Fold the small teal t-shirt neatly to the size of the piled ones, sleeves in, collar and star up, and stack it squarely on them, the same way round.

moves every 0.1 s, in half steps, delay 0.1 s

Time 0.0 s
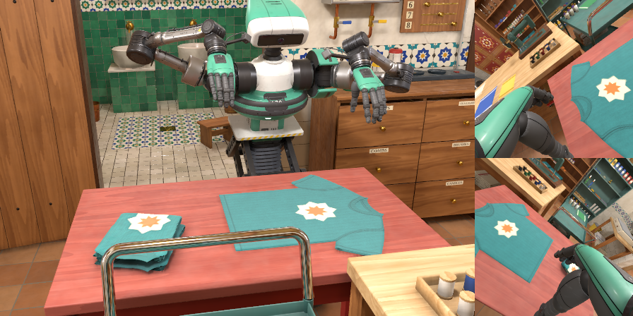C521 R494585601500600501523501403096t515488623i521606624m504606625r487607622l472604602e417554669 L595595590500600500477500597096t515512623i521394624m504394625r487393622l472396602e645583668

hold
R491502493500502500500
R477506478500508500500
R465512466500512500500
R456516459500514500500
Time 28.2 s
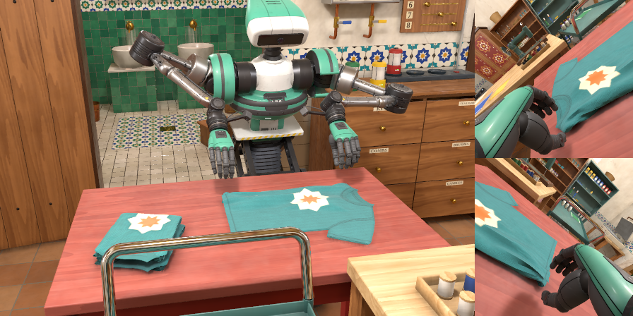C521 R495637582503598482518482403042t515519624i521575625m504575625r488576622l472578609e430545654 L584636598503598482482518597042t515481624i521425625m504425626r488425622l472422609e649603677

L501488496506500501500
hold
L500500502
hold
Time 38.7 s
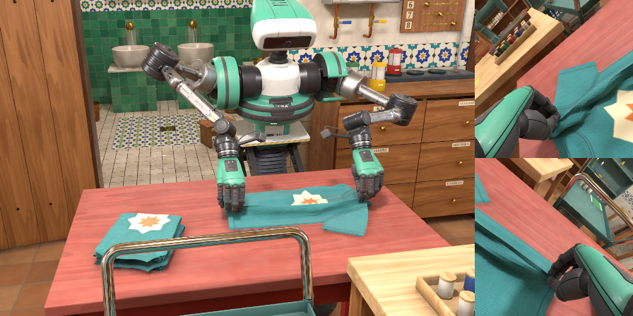C521 R502648543500600504518504402000t515544622i519559625m504557625r488553622l472554609e442558616 L591648558500600503482497598000t515448619i520443626m504450623r488450622l472448609e643606645

hold
hold
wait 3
L501506496498500500500
L501512492496500499500
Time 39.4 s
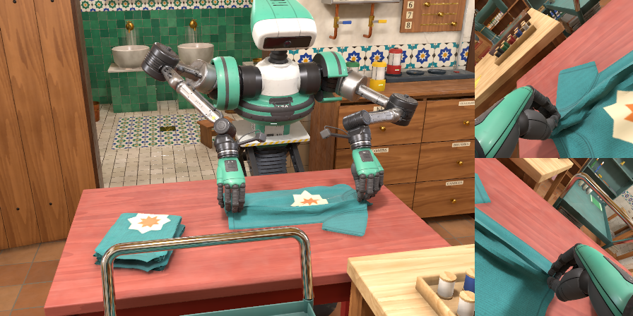C521 R502648543500600504518504402000t515544622i519559625m504557625r488553622l472554609e442558616 L591647558500600503482497598000t515448620i520443626m504450623r488450622l472449609e643606645

L502516490496500499500
L502516490496500499500
L502516490494500499500
L501514492494500499500
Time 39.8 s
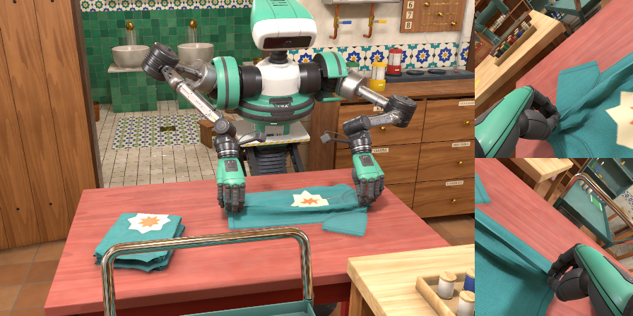C521 R502648543500600504518504402000t515544622i519559625m504557625r488553622l472554609e442558616 L591651555500600500482500598000t515448620i520443626m504450623r488450622l472449609e643608645

L503512492494500499500
L501510492
L501508496t502491496i500514495m500501500r500498500l500497500
Lt501505502i501505498m500496501r500494500l500495500
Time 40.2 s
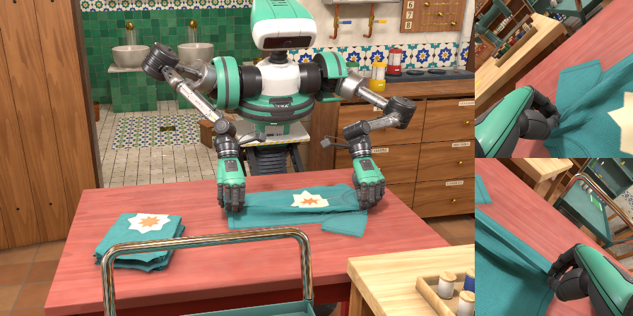C521 R502648543500600504518504402000t515544622i519559625m504557625r488553622l472554609e442558616 L592653554500600497482503598000t515448620i520443626m504450623r488450622l472449609e642609646

Lt500515505i501499500m500492502r500493500l500492500
L500498500t500516505r500493500
Ll500495500
Lt500506501i500499500
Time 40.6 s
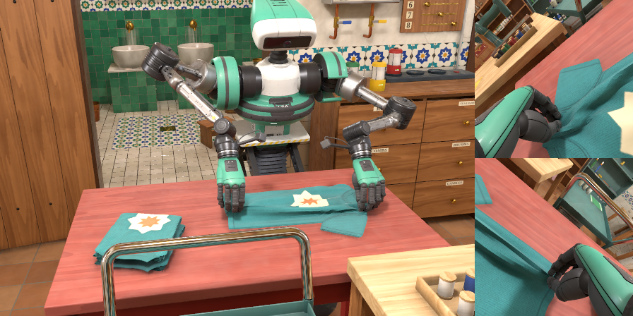C521 R502648543500600504518504402000t515544622i519559625m504557625r488553622l472554609e442558616 L592653554501600497482503598006t515463624i521442626m504442625r488442622l472441609e642609645

hold
Lt500502500i500498500m500499500r500498500l500498500
L500498502t500504500i500496500m500496500r500496500l500496500
hold
hold
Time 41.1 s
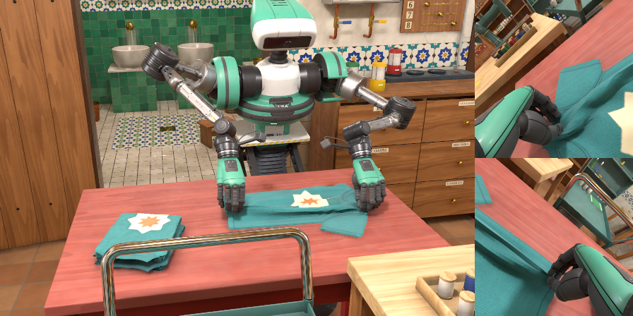C521 R502648543500600504518504402000t515544622i519559625m504557625r488553622l472554609e442558616 L592653554501600497483503598011t515466625i521440626m504441625r488440622l472438609e642609645

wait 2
Lt500502500i500498500m500498500r500498500l500498500
Lt500505500i500496500m500496500r500496500l500496500
L500498502t500504500
hold
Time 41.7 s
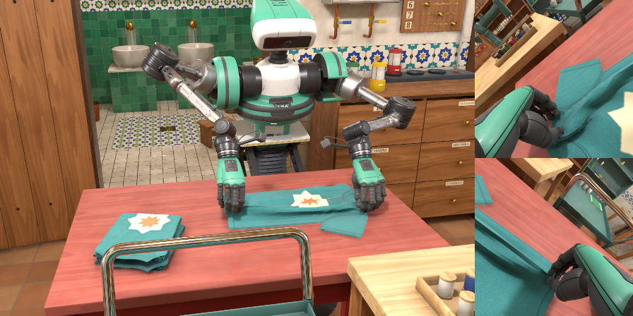C521 R502648543500600504518504402000t515544622i519559625m504557625r488553622l472554609e442558616 L592653554500600497482503598020t515471624i521436625m504435625r488435622l472433609e642609646

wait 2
Lt500502500i500498500m500498500r500498500l500498500
Lt500505500i500495500m500496500r500496500l500496500
Li500496500
Lt500503500
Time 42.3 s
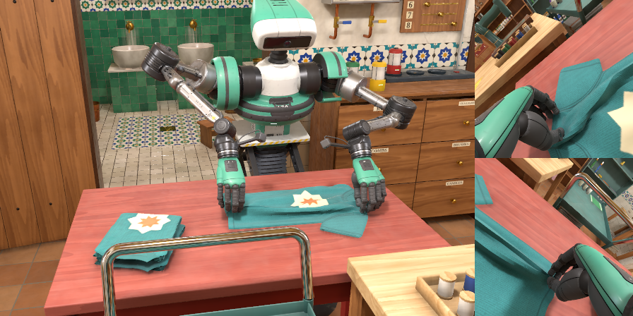C521 R502648543500600504518504402000t515544622i519559625m504557625r488553622l472554609e442558616 L592653554500600497482503598029t515475624i521431626m504431625r488431622l472429609e642609646

L500498500
hold
Lt500502500i500498500m500498500r500498500l500498500
L500498502t500504500i500496500m500496500r500496500l500496500
hold
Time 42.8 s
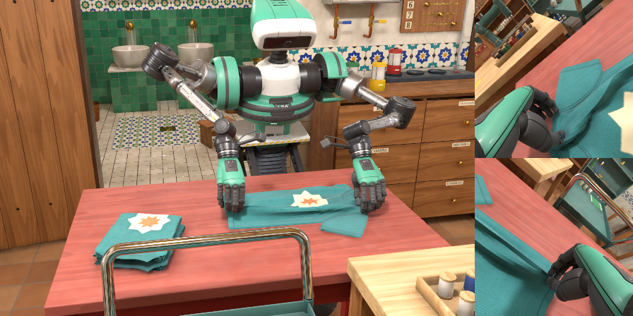C521 R502648543500600504518504402000t515544622i519559625m504557625r488553622l472554609e442558616 L592653554500600497483503598035t515478624i521428626m504428625r488428622l472426609e642609646

hold
hold
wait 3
L497494504508500501500
L495490507516500502500e494484487
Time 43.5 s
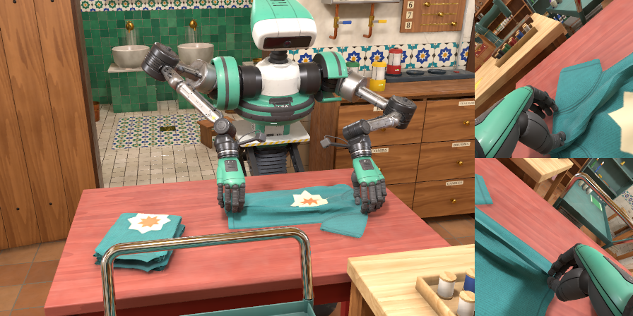C521 R502648543500600504518504402000t515544622i519559625m504557625r488553622l472554609e442558616 L592653554500600498482502598039t515480624i521426626m504426625r488426622l472424609e642609645

L495486509519500505500
L495488509522500503500
L497494508520500503500
L495500505518500503500
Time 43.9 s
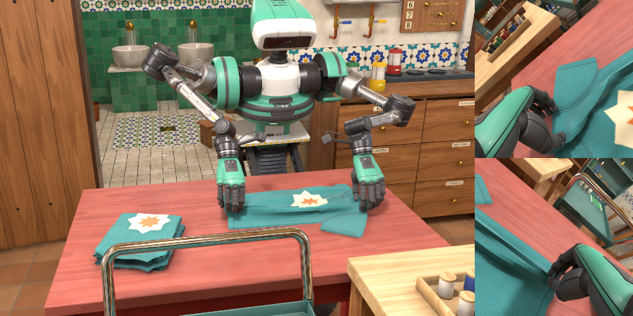C521 R502648543500600504518504402000t515544622i519559625m504557625r488553622l472554609e442558616 L591651556498599510482490598039t515480624i521426626m504426625r488426622l472424609e641606643

L497506506517500505500
L497504506516500504500
L499506504510500502500
L500506502
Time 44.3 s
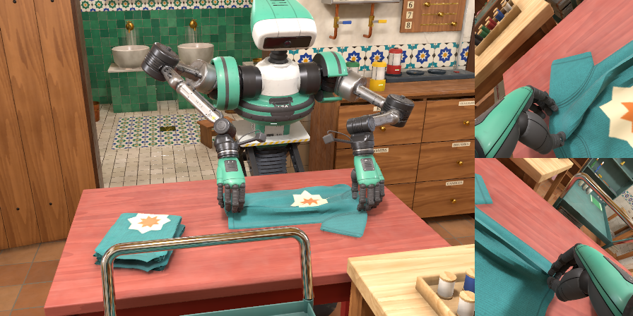C521 R502648543500600504518504402000t515544622i519559625m504557625r488553622l472554609e442558616 L590652558496597522483477596039t515480624i521426626m504426625r488426622l472424609e638606640

L500508502
L500508500t500501500i500499500m500499500r500499500l500499500
L500504498
L501502494t500502500i500498500m500498500r500498500l500498500
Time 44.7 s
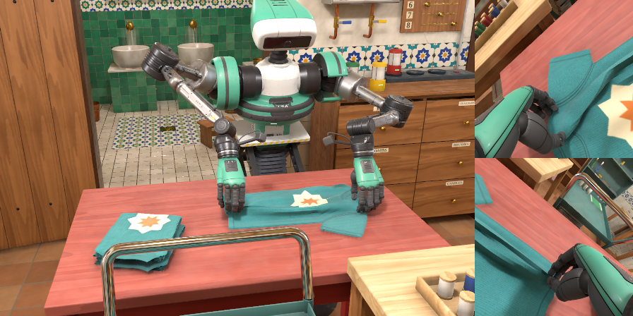C521 R502648543500600504518504402000t515544622i519559625m504557625r488553622l472554609e442558616 L590653558496597524483476596039t515480624i521427625m504426625r488425622l472424609e637606640

L502500490i500497500
L502500490t500502500i500496500m500497500r500498500l501498500
L504500490i500495500
L504500490t501502500i500495500m500497500r500498500l500498500
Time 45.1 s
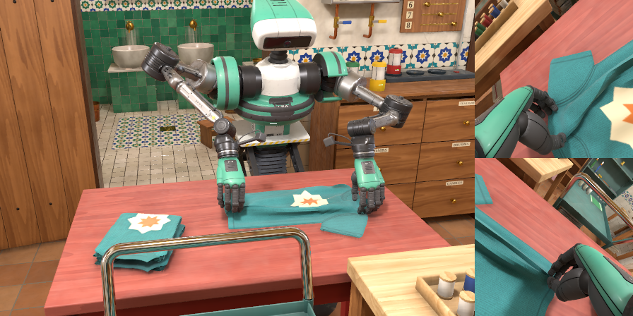C521 R502648543500600504518504402000t515544622i519559625m504557625r488553622l472554609e442558616 L590653556496597524483476595042t514482624i521426625m504425625r487424622l472422609e636606639

L504500490i500495500m499497500
L502500490t500502500i499495500m499497500r500498500l500498500
L502500490t500502500m500497500
L502500490t500502500i500495500m500497500r500498500l500498500
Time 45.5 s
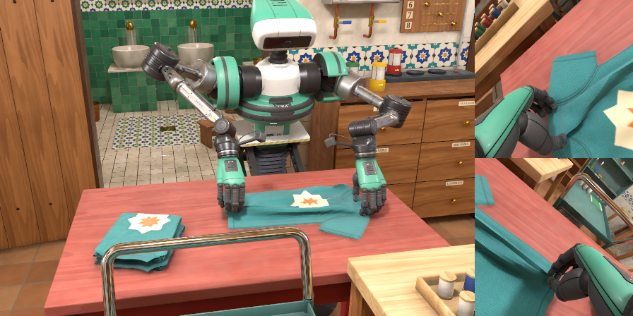C521 R502648543500600504518504402000t515544622i519559625m504557625r488553622l472554609e442558616 L591653554496597524483476596048t515484624i521421625m503421625r487421622l472419609e635606638

L502500490r500499500
L501500492t500502500i500496500m500497500r500499500l500498500
L504502490r500499500l500499500
L503502492i500497501
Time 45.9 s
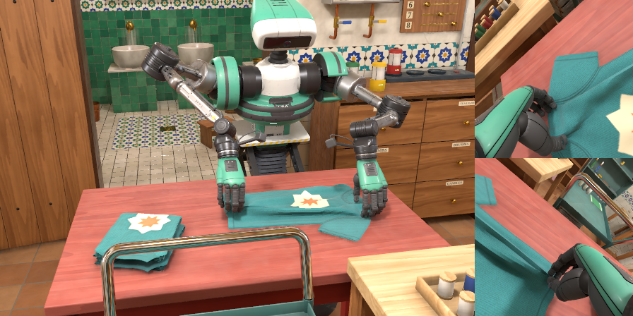C521 R502648543500600504518504402000t515544622i519559625m504557625r488553622l472554609e442558616 L591653552496597524483476596053t515486624i521419625m504418625r487420622l472417609e634606637

L503500494m500500501
Li501498501
L500502500m500501500
Li500499500m500501500
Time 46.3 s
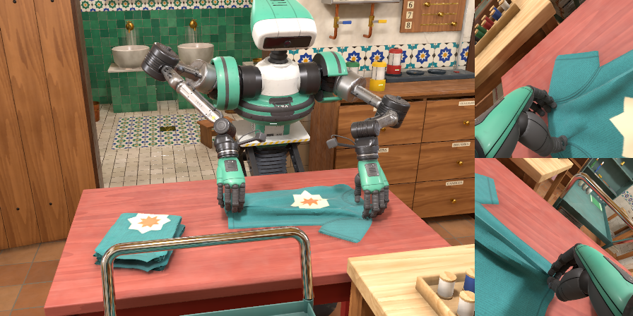C521 R502648543500600504518504402000t515544622i519559625m504557625r488553622l472554609e442558616 L592652551496597523483476596053t515487624i521418626m504419625r487419622l472417609e633605636

Li500499500m500501500
hold
Li501500500
L500504502500500500500
L500504502492500499500
L499506504486500498500
L499508506483500495500i499500500
L499508506483500495500
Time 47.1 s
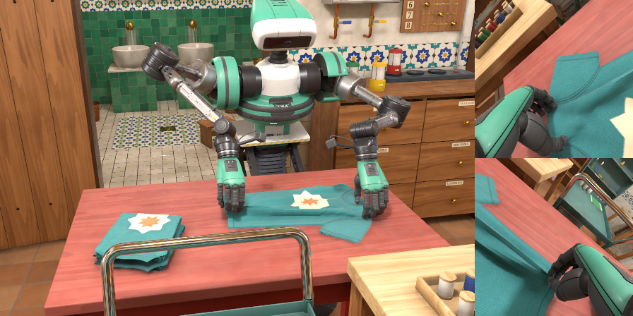C521 R502648543500600504518504402000t516544622i519559625m504557625r488553622l472554609e442558616 L592653551497599517482483597052t515487624i522419626m504419626r487419622l472417609e636607639

L499508506482500497500e521504519
L499508506482500497500
L501508504484500498500
L499506504486500498500i500500499m501500499
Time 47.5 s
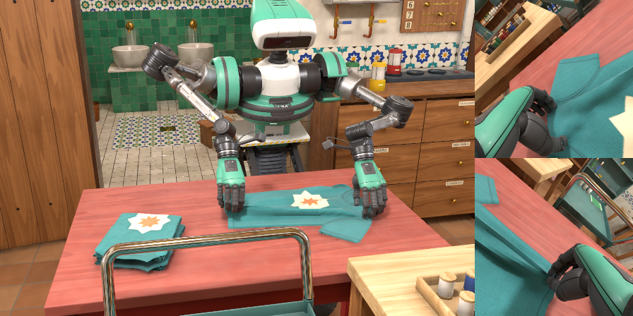C521 R502648543500600504518504402000t516544622i519559625m504557625r488553622l472554609e442558616 L591654552499600505482495598052t515487624i521419626m504420625r487419622l472417609e639608642

L500504502490500498500
hold
hold
Lt500498500i500502501m499502501r500502500l500502500
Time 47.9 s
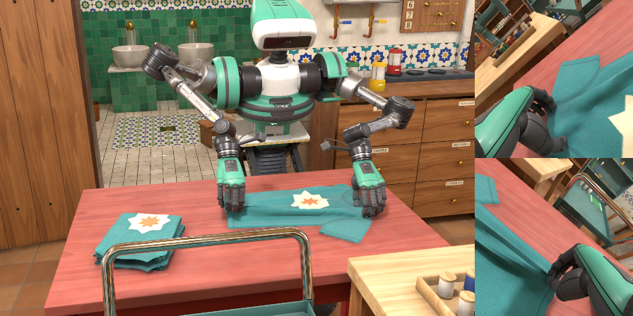C521 R502648543500600504518504402000t516544622i519559625m504557625r488553622l472554609e442558616 L591655552500600498482502598052t515487624i521420625m505420624r487419622l472417609e641609644

Lt501492500i500504501m499501501r500505500l500506500
Lt501485498i500508500m500503500r500505500
Lt502480497i500510499m500505499r500505500l500504500
Li500509499m500506499r500505500l500504500
Lt500495500i500505500r500506500l500505500
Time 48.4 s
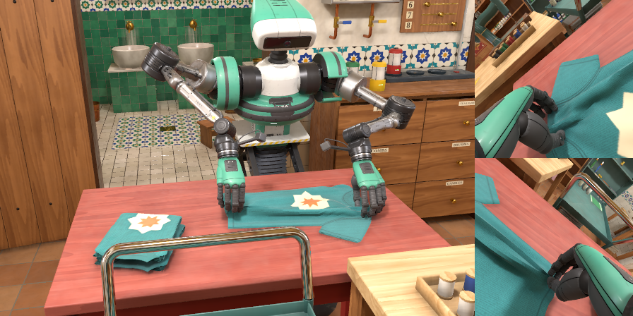C521 R502648543500600504518504402000t516544622i519559625m504557625r488553622l472554609e442558616 L591655552500600498482502598034t516474623i521427625m504423625r487425622l472423609e641609644

Lt499502501m500503500r500506500l500506500
Lt499504501i500499500r500503500l500503500
Lt499507501i500497500m500500501r500498500l500499500
Lt499510502i500495501m500498501r500494500l500495500
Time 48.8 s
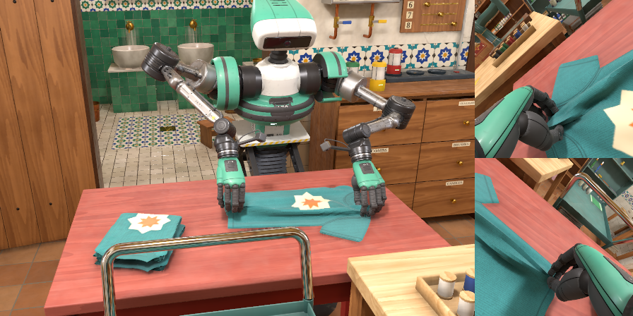C521 R502648543500600504518504402000t516544622i519559625m504557625r488553622l472554609e442558616 L591655552500600498482502598026t516470623i521431625m504428624r487431622l472429609e641609644

Lt499510502i500495501r500494500l500494500
Lt500509501i500495500m500497500
Lt500508501
Lt500507500m500499500
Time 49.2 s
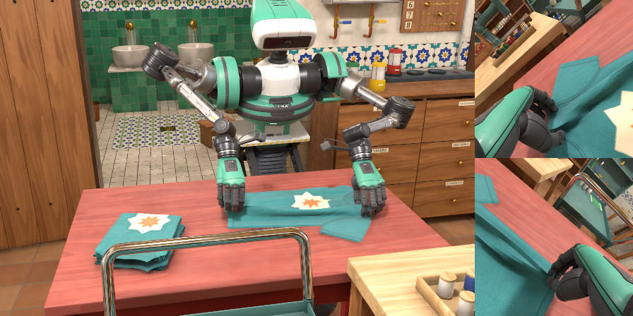C521 R502648543500600504518504402000t516544622i519559625m504557625r488553622l472554609e442558616 L591655552500600498482502598039t515479624i521425625m504425625r487425622l472423609e641609644

Lt500503500r500501500
L500504502t500497500i500501500r500505500l500505500
Lt501488499i500505500m500502500
Lt502479496i500510499m500505499
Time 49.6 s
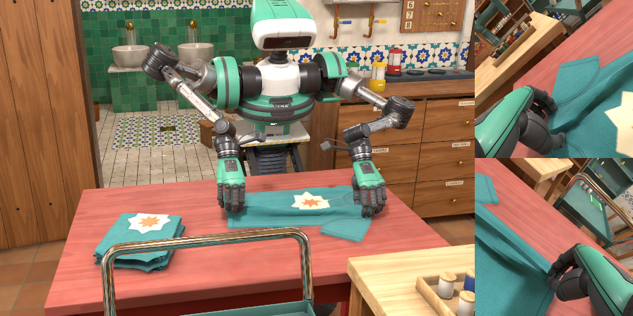C521 R502648543500600504518504402000t516544622i519559625m504557625r488553622l472554609e442558616 L591655552500600498482502598041t515480624i521425625m504425625r487428622l472425609e641609644

Lt502475493i500512498m500507498
Lt502480494i500511498m500507499r500503500l500503500
Lt500494499i500505499r500505500l500505500
Lt499503502i500501500
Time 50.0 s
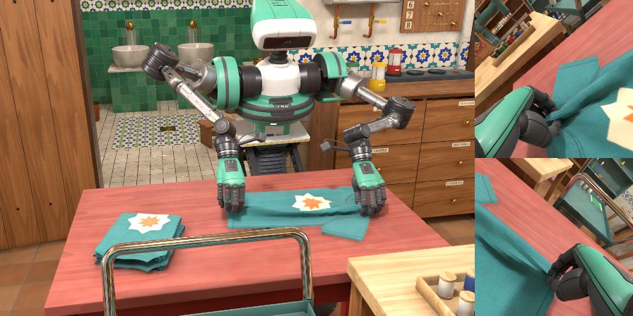C521 R502648543500600504518504402000t516544622i519559625m504557625r488553622l472554609e442558616 L591655552500600498482502598008t517457619i521436624m504432624r487430622l472428609e641609644

Lt499509504i500498501m500500501r500501500l500501500
Lt499514504i500495501m500498501r500498500l500498500
Lt499516503i500494501m500497501r500496500l500496500
Lt499513502i500494501
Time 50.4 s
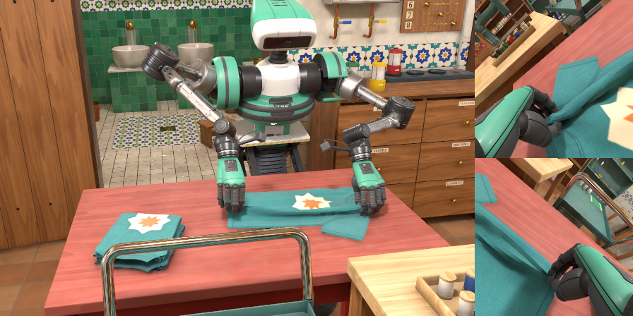C521 R502648543500600504518504402000t516544622i519559625m504557625r488553622l472554609e442558616 L591655552500600498482502598014t516463622i521436624m504433624r487433622l472431609e641609644

Lt499511502i500496501m500498501
Lt500504501i500500501m500501501r500501500l500502500
Lt500497500m500501500r500505500l500505500
Lt501489498i500504499m500502499
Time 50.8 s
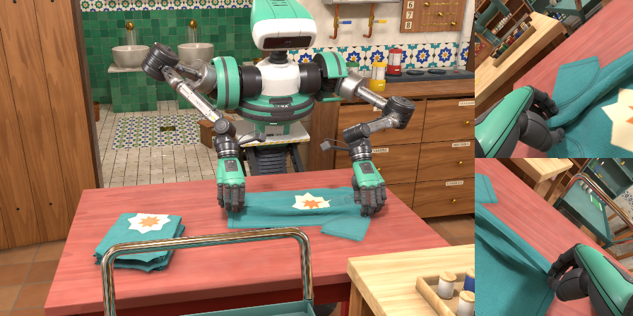C521 R502648543500600504518504402000t516544622i519559625m504557625r488553622l472554609e442558616 L591655552500600498482502598029t515474624i521431625m504431625r487430622l472429609e641609644

Lt501484496i500507498m500504498r500504500l500504500
Lt501484496i500508498m500504499
Lt501487496i500507498m500504499r500502500
Lt501488495i500508498m500505499r500502500l501502500
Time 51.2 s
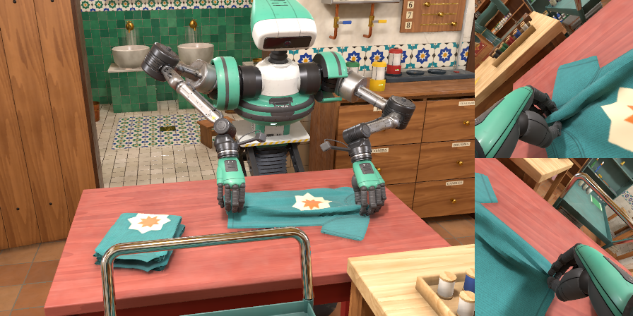C521 R502648543500600504518504402000t516544622i519559625m504557625r488553622l472554609e442558616 L591655552500600498482502598006t516458620i521438624m504435624r487436622l472434609e641609644

Lt501490496i500507498m500505499r500503500l501503500
Lt501490496i500508498m500505499
Lt501489496i499509498r500502500l500502500
Lt502487494i499510497m500505499r500502500l500502500
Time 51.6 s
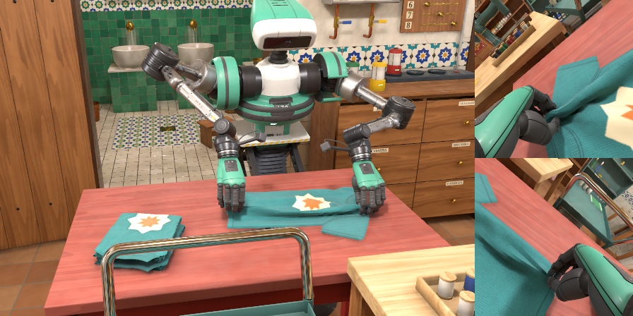C521 R502648543500600504518504402000t516544622i519559625m504557625r488553622l472554609e442558616 L591655552500600498482502598000t516454620i521440624m504439623r487439622l473437609e641609644

Lt502485493i499511496r500503500l500502500
Li500512496m500506499l500502500
Lt502484492i500513496l500502500
Lt502483492m501506498r500501500
Lt502482491i499514495r500502500l500502500
Lm501506498
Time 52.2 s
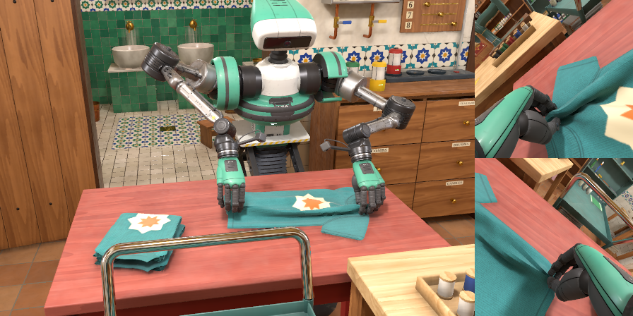C521 R502648543500600504518504402000t516544622i519559625m504557625r488553622l472554609e442558616 L591655552500600498482502598000t517454620i521440624m504441624r487443622l473441609e641609644

hold
hold
Lt502481491i499515495m500507497r500501500l500501500
hold
hold
Lt502480490i500516494m500507497r500501500l500501500
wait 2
Lt502480490
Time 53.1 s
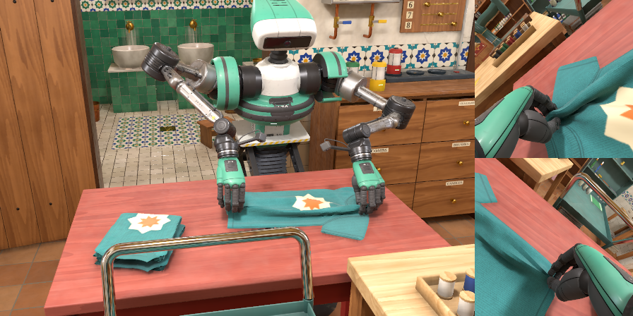C521 R502648543500600504518504402000t516544622i519559625m504557625r488553622l472554609e442558616 L591655552500600498482502598000t517454621i521440625m504442624r487445622l473443609e641609644

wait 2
R500496502 L500496502502500500500m500508497r500501500
R499490508504500501500 L499488506504500501500
R498484512506500501500 L498480510504500501500l500501500
R498482514506500501500 L498476514504500501500i499517494m501507497
R498480516506500503500 L498474516506500501500
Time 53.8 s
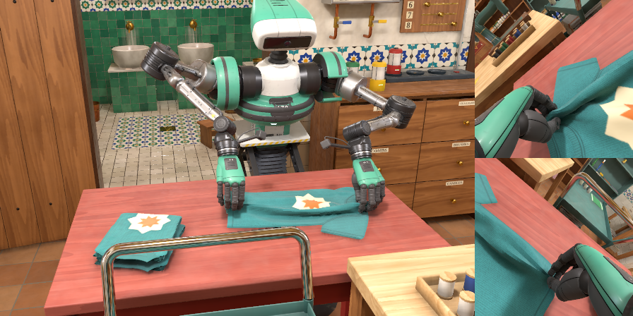C521 R502646544499600506518506402000t516544622i519559625m504557625r488553622l472554609e441557617 L591653553500600500482500598000t517454621i521440625m503443625r487446622l473444609e641608644

R497478518508500503500 L496472516508500501500t502479490
R497478518510500502500 L495468517508500501500
R495478519510500502500 L495468519508500501500t502479489m501507497r500501500
R495476521510500502500 L496468524508500501500t502478489i498518493m501508497l500501500
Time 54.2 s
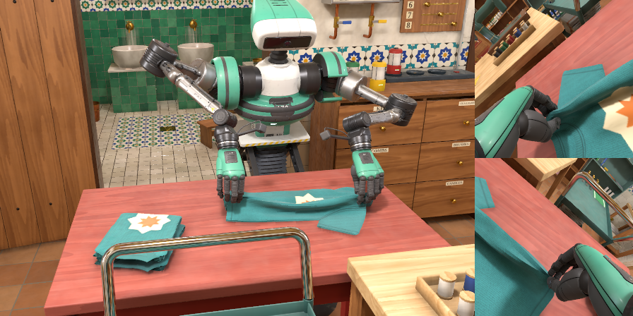C521 R501642548498599512518512402000t516544622i519559625m504557625r488553622l472554609e440555620 L590646557499600505482495598000t517454622i522440626m504442625r487446622l473444609e642605644

R496476524510500502500 L496466526510500502500
R496476526510500502500 L496466528510500502500
R494476527510500502500 L494466527512500502500m500508496
R494474527512500504500 L493466531512500502500r500501500e504480499
